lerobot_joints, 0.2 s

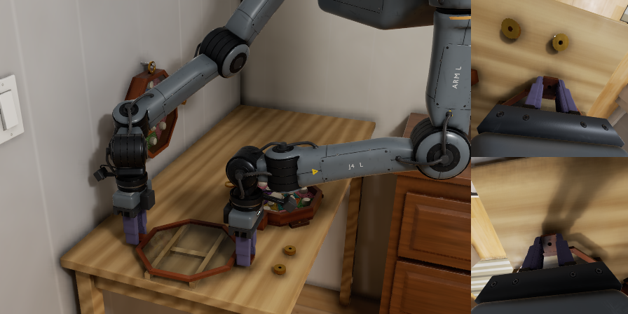R joints 34 4 -32 42 -49 -62 -67, 526 -118 27, 0 0 -100, -66 -75 0, 28. L joints -4 5 -33 89 -11 -83 2, 330 53 27, 0 0 -100, 66 75 0, 28. Torso joints 669. Base. Camera 743 976 719, -35 -84 -42, -92 39 0
{"right_j1.pos": 34.5, "right_j2.pos": 4.3, "right_j3.pos": -32.4, "right_j4.pos": 42.5, "right_j5.pos": -49.2, "right_j6.pos": -62.2, "right_j7.pos": -67.5, "right_grip.pos": 29, "left_j1.pos": -4.4, "left_j2.pos": 4.6, "left_j3.pos": -32.8, "left_j4.pos": 89.1, "left_j5.pos": -10.5, "left_j6.pos": -82.8, "left_j7.pos": 2.5, "left_grip.pos": 29, "t1.pos": 668.6, "forward.pos": 0.0, "left.pos": 0.0, "turn_left.pos": 0.0}

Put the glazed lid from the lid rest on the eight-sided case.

{"right_j1.pos": 34.2, "right_j2.pos": 4.4, "right_j3.pos": -31.7, "right_j4.pos": 43.8, "right_j5.pos": -50.4, "right_j6.pos": -63.2, "right_j7.pos": -66.6, "right_grip.pos": 0, "left_j1.pos": -4.6, "left_j2.pos": 4.2, "left_j3.pos": -32.2, "left_j4.pos": 90.0, "left_j5.pos": -10.8, "left_j6.pos": -83.9, "left_j7.pos": 2.2, "left_grip.pos": 0, "t1.pos": 668.7, "forward.pos": -0.1, "left.pos": 0.0, "turn_left.pos": 0.0}
